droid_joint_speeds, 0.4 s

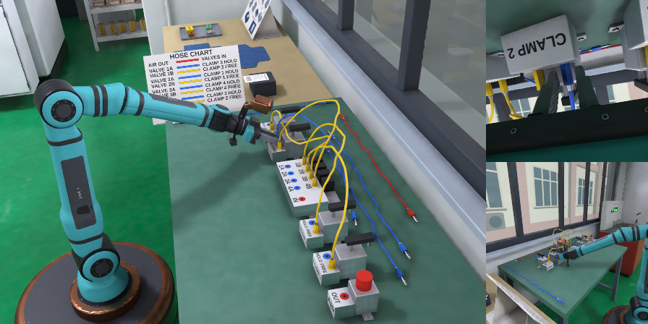R joints -51 -2 120 -88 26 101, 586 486 65, 84 32 -44, -36 93 0, 23. Base. Camera 1058 -992 1001, -32 77 -55, 94 34 -7

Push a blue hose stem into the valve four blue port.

[-0.05, -0.12, 0.02, 0.31, 0.08, -0.33, 0.79, 0.000, 0.000, 0.000]
